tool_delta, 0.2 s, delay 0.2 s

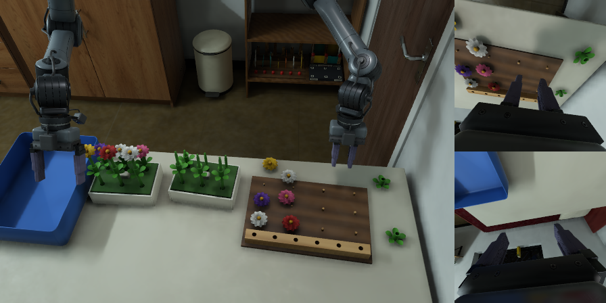R -445 746 574, -7 82 -57, 99 0 -12, 94. L 290 903 720, -6 94 -34, 99 0 -17, 34. Base. Camera 1787, -4 76 65, 100 5 0

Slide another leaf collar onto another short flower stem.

R500500500 L535589521494500483500
